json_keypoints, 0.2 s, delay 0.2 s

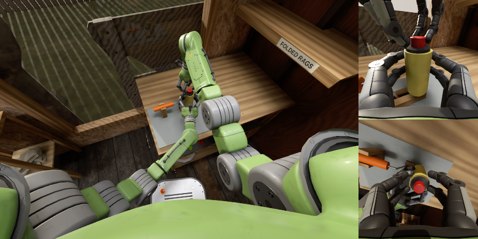R 611 -104 947, -1 0 -100, 61 -79 0, 39, tips 19 -27 147, 18 28 147, -18 28 147, -18 -27 147. L 599 -117 892, 99 -12 0, -12 -99 0, 47, tips 19 31 146, 18 -32 146, -18 -32 146, -18 31 146. Base. Camera 99 -7 1514, 49 -5 -87, -10 -100 0
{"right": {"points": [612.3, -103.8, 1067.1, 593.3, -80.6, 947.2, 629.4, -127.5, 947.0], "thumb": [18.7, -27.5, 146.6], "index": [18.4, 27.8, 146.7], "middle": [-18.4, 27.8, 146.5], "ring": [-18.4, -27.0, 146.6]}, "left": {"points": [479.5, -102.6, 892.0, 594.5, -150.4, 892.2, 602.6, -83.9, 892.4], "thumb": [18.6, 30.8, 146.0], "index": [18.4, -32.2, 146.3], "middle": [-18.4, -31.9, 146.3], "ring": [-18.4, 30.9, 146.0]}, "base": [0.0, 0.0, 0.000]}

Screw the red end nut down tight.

{"right": {"points": [614.8, -104.4, 1066.1, 600.8, -85.1, 946.2, 627.6, -124.1, 946.1], "thumb": [18.7, -19.7, 146.4], "index": [18.4, 19.4, 146.6], "middle": [-18.4, 19.5, 146.4], "ring": [-18.4, -19.2, 146.5]}, "left": {"points": [479.2, -102.8, 891.6, 595.2, -143.1, 891.6, 601.5, -91.6, 891.7], "thumb": [18.6, 13.7, 141.0], "index": [18.4, -6.1, 139.2], "middle": [-18.4, -6.8, 138.3], "ring": [-18.4, 6.9, 138.9]}}
